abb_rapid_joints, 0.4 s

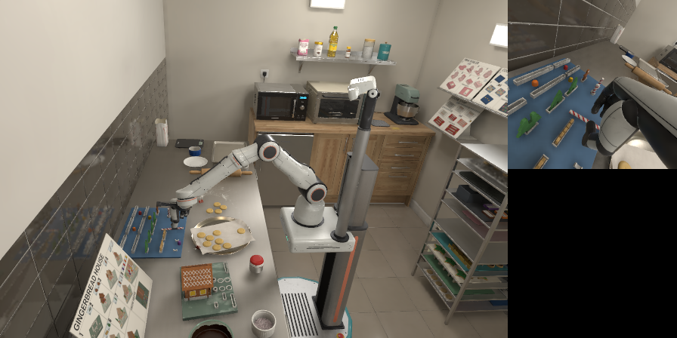R joints -11 41 85 -67 67 105, 750 -14 47, 16 0 -99, 15 -99 3, 9, tips 24 44 154, 25 87 156, 9 62 105, -14 58 93, -30 55 84. Torso joints 581. Base. Camera 558 1387 1100, -12 -88 -46, -99 11 6
MoveAbsJ [-10.8,41.3,85.1,-66.8,67.0,105.4], vmax, fine, tool0;
g_MoveTo 8.7;
Set_thumb [24.2,44.1,154.0];
Set_index [25.0,86.6,156.4];
Set_middle [9.3,61.6,104.8];
Set_ring [-14.1,57.5,93.3];
Set_little [-30.4,55.5,84.0];
Set_torso [580.6];
Set_base [0.0,0.0,0.0];

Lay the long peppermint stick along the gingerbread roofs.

MoveAbsJ [-10.5,42.8,83.3,-67.4,69.1,106.7], vmax, fine, tool0;
g_MoveTo 7.5;
Set_thumb [24.2,46.1,154.0];
Set_index [25.0,87.6,156.4];
Set_middle [9.3,61.7,105.0];
Set_ring [-14.1,56.7,93.6];
Set_little [-30.0,55.6,84.1];
Set_base [0.0,0.2,0.0];
